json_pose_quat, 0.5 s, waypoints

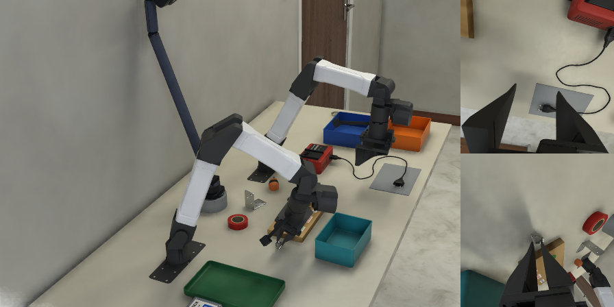R 296 -125 21, -35 37 -86, -92 3 38, 13. L 398 295 111, -6 -1 -100, -3 100 -1, 75. Camera 860 -1421 975, -44 79 -43, 89 46 -5
{"right": {"position": [0.296, -0.125, 0.021], "rotation": [0.007, 0.645, -0.719, -0.261], "gripper": 0.013}, "left": {"position": [0.398, 0.295, 0.111], "rotation": [0.028, 0.015, -0.999, 0.006], "gripper": 0.075}}

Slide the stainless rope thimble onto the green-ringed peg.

{"right": {"position": [0.294, -0.122, 0.023], "rotation": [-0.033, 0.745, -0.641, -0.181]}}
